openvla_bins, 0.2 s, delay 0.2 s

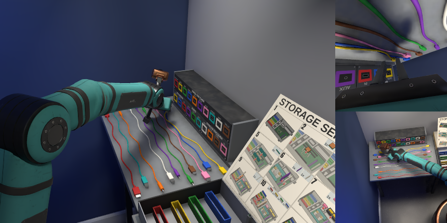R -21 -12 1266, 20 23 95, -96 -16 24, 26. Camera 641, 2 -88 -48

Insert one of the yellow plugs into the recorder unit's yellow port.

131 117 136 124 127 130 59
